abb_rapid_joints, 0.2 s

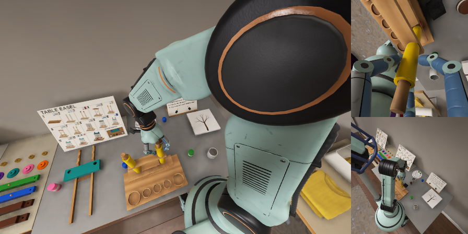R joints -35 13 121 1 58 91, 267 198 1045, -24 -10 -96, 54 -84 -4, 37, tips 0 -27 147, 21 13 146, -24 14 146. Torso joints 318. Base. Head -17 53. Camera 40 188 1562, 58 -18 -79, -30 -96 0
MoveAbsJ [-34.5,12.7,120.9,0.8,57.8,91.4], vmax, fine, tool0;
g_MoveTo 37.4;
Set_thumb [0.0,-27.1,146.7];
Set_index [21.5,13.0,146.5];
Set_middle [-24.0,14.1,146.4];
Set_torso [318.0];
Set_base [0.0,0.0,0.0];
Set_head [-17.2,52.6];

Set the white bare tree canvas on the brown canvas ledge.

MoveAbsJ [-34.6,11.1,120.1,0.8,60.2,91.5], vmax, fine, tool0;
g_MoveTo 74.6;
Set_thumb [0.0,-49.9,146.7];
Set_index [43.2,25.1,146.5];
Set_middle [-43.2,25.2,146.4];
Set_base [-0.1,0.1,0.0];
Set_head [-17.1,52.6];
